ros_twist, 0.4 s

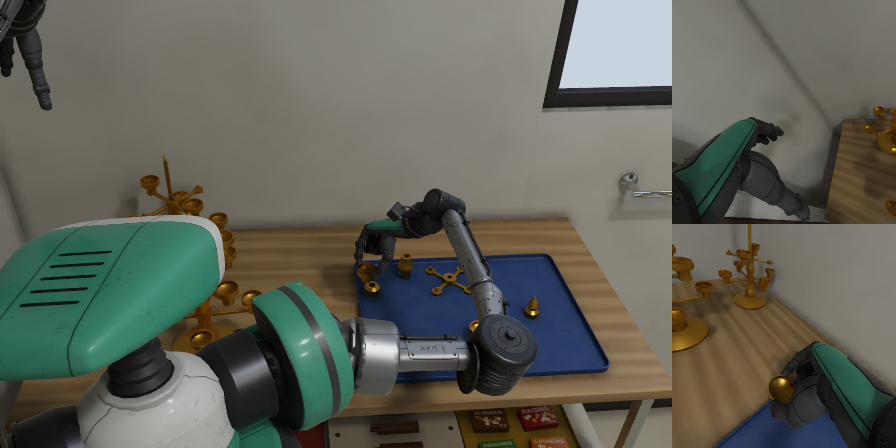R 346 -527 119, -3 41 -91, 100 5 -1, 22, tips 15 21 124, 15 72 125, 7 45 63, -10 43 56, -22 41 51. L 478 -4 587, 11 3 -99, -95 -28 -12, 96, tips 15 12 123, 21 -106 124, 4 -106 125, -13 -107 122, -28 -104 102. Base. Camera -484 89 967, 68 -44 -58, -54 -84 1

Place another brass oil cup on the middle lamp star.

right_twist: {linear: {x: 0.201, y: 0.109, z: 0.068}, angular: {x: -0.01, y: -0.01, z: -0.24}}
right_gripper: {position: 0.007}
right_thumb: {thumb_x: 0.000, thumb_y: 0.000, thumb_z: 0.000}
right_index: {index_x: 0.000, index_y: 0.000, index_z: 0.000}
right_middle: {middle_x: 0.000, middle_y: 0.000, middle_z: 0.000}
right_ring: {ring_x: 0.000, ring_y: 0.000, ring_z: 0.000}
right_little: {little_x: 0.000, little_y: 0.000, little_z: 0.000}
left_twist: {linear: {x: 0.000, y: 0.000, z: 0.000}, angular: {x: 0.00, y: 0.00, z: 0.00}}
left_gripper: {position: 0.096}
left_thumb: {thumb_x: 0.000, thumb_y: 0.000, thumb_z: 0.000}
left_index: {index_x: 0.000, index_y: 0.000, index_z: 0.000}
left_middle: {middle_x: 0.000, middle_y: 0.000, middle_z: 0.000}
left_ring: {ring_x: 0.000, ring_y: 0.000, ring_z: 0.000}
left_little: {little_x: 0.000, little_y: 0.000, little_z: 0.000}
cmd_vel: {linear: {x: 0.000, y: 0.000}, angular: {z: 0.000}}
